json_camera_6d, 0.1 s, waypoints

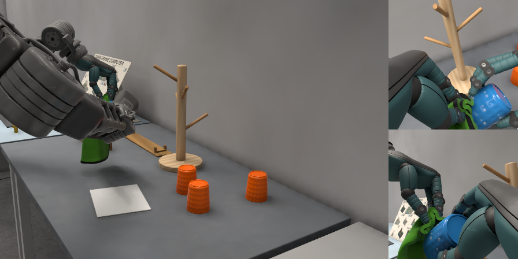R -230 -51 1135, -47 24 85, 49 -73 47, 44, tips 15 17 125, 21 76 126, 4 76 126, -13 68 122. L -252 -87 1174, 16 99 -2, -85 13 -51, 3, tips 16 -32 124, 22 -50 126, 4 -49 125, -12 -47 122. Base. Camera 1262, 2 -96 -27
{"right": {"position": [-0.230, -0.051, 1.135], "rotation": [-0.734, -0.641, -0.224, 0.493, -0.730, 0.474], "gripper": 0.044, "thumb": [0.015, 0.017, 0.125], "index": [0.021, 0.076, 0.126], "middle": [0.004, 0.076, 0.126], "ring": [-0.013, 0.068, 0.122]}, "left": {"position": [-0.252, -0.087, 1.174], "rotation": [0.499, -0.100, -0.861, -0.851, 0.132, -0.508], "gripper": 0.003, "thumb": [0.016, -0.032, 0.124], "index": [0.022, -0.050, 0.126], "middle": [0.004, -0.049, 0.125], "ring": [-0.012, -0.047, 0.122]}, "base": [0.000, 0.000, 0.000]}

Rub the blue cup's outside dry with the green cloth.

{"right": {"position": [-0.233, -0.051, 1.135], "rotation": [-0.878, -0.111, -0.466, -0.015, -0.966, 0.258], "gripper": 0.030, "thumb": [0.017, 0.045, 0.118], "index": [0.020, 0.059, 0.122], "middle": [0.005, 0.065, 0.123], "ring": [-0.013, 0.069, 0.122]}, "left": {"position": [-0.252, -0.086, 1.174], "rotation": [0.505, -0.090, -0.858, -0.848, 0.131, -0.513], "gripper": 0.000, "thumb": [0.021, -0.077, 0.100], "index": [0.017, -0.022, 0.110], "middle": [0.005, -0.035, 0.117], "ring": [-0.012, -0.047, 0.122]}, "base": [0.000, 0.000, 0.000]}
